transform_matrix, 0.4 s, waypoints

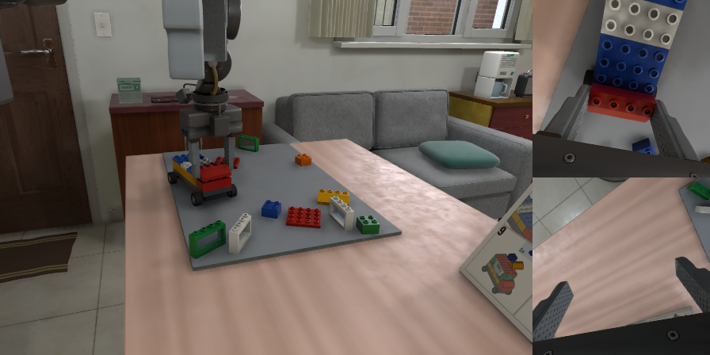R 457 -74 1161, 0 0 -100, 0 100 0, 110. L 395 334 910, 0 0 -100, 82 57 0, 63. Base. Camera 510 -375 1184, -1 92 -38, 100 2 2
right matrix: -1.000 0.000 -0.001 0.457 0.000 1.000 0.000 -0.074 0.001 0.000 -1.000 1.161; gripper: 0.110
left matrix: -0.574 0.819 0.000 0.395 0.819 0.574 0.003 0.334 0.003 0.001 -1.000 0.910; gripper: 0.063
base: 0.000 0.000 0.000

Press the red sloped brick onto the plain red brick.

right matrix: -1.000 0.000 0.000 0.457 0.000 1.000 0.000 -0.074 0.000 0.000 -1.000 1.162
left matrix: -0.575 0.818 -0.006 0.396 0.818 0.575 -0.004 0.336 0.000 -0.007 -1.000 0.901; gripper: 0.051
